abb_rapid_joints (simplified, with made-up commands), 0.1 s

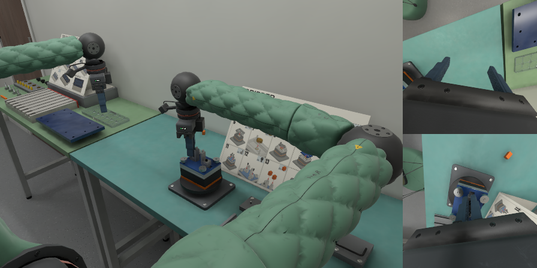R joints 86 22 -85 100 -93 94 -27, 741 72 980, 0 0 -100, 97 25 0, 7. L joints 104 63 -98 98 96 -92 -10, 785 460 1064, 0 0 -100, 71 71 0, 88. Torso joints 643. Camera 6 -389 1487, 77 44 -46, 47 -88 -5
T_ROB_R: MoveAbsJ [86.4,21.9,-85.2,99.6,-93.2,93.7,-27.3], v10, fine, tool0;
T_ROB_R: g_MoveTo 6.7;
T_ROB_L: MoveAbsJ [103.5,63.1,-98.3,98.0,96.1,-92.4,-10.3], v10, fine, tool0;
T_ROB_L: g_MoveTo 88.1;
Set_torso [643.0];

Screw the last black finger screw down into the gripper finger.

T_ROB_R: MoveAbsJ [86.1,21.8,-84.8,99.2,-93.4,94.0,-9.5], v20, fine, tool0;
T_ROB_R: g_MoveTo 0.0;
